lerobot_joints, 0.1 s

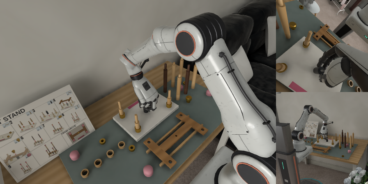R joints 5 38 88 -30 87 146, 621 -82 104, 31 1 -95, -95 -11 -31, 18, tips 9 47 175, 35 84 177, 8 88 177, -15 61 80, -31 59 72. Torso joints 496. Base. Camera 84 351 781, 62 -45 -65, -65 -76 -9
{"j1.pos": 4.7, "j2.pos": 38.0, "j3.pos": 87.5, "j4.pos": -30.1, "j5.pos": 86.6, "j6.pos": 146.5, "grip.pos": 13, "thumb_x.pos": 8.6, "thumb_y.pos": 46.9, "thumb_z.pos": 175.1, "index_x.pos": 35.2, "index_y.pos": 84.3, "index_z.pos": 176.8, "middle_x.pos": 7.7, "middle_y.pos": 88.0, "middle_z.pos": 177.1, "ring_x.pos": -14.7, "ring_y.pos": 61.3, "ring_z.pos": 79.5, "little_x.pos": -31.3, "little_y.pos": 59.4, "little_z.pos": 72.1, "t1.pos": 495.5, "forward.pos": 0.0, "left.pos": 0.0, "turn_left.pos": 0.0}

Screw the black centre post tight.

{"j1.pos": 5.9, "j2.pos": 37.9, "j3.pos": 87.4, "j4.pos": -26.6, "j5.pos": 86.3, "j6.pos": 150.0, "grip.pos": 1, "thumb_x.pos": 30.3, "thumb_y.pos": 82.1, "thumb_z.pos": 162.2, "index_x.pos": 31.6, "index_y.pos": 72.4, "index_z.pos": 172.4, "middle_x.pos": 7.4, "middle_y.pos": 69.3, "middle_z.pos": 168.3, "ring_x.pos": -15.1, "ring_y.pos": 61.8, "ring_z.pos": 79.1, "little_x.pos": -30.7, "little_y.pos": 59.4, "little_z.pos": 72.1, "t1.pos": 495.5, "forward.pos": 0.0, "left.pos": 0.1, "turn_left.pos": 0.0}
